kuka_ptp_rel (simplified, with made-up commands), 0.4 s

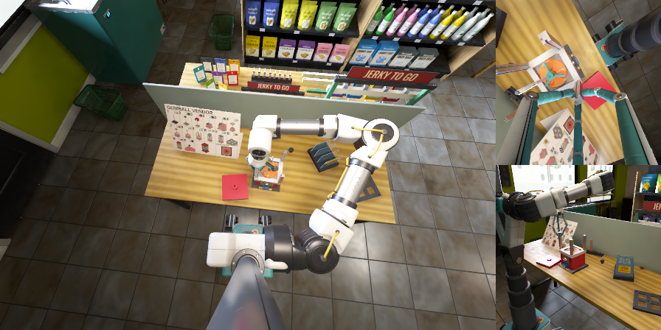R joints 111 33 -103 120 -79 80 151, 363 -36 270, 2 -1 -100, -40 92 -1, 16, tips 0 -16 199, 12 6 199, -13 7 199. Torso joints 366. Base. Camera 58 -4 1126, 36 1 -93, 3 -100 0

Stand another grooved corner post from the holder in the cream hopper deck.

PTP_REL {A1 -0.64, A2 0.00, A3 -0.60, A4 0.58, A5 -1.52, A6 -0.77, A7 0.65}
GRIP(1.4)
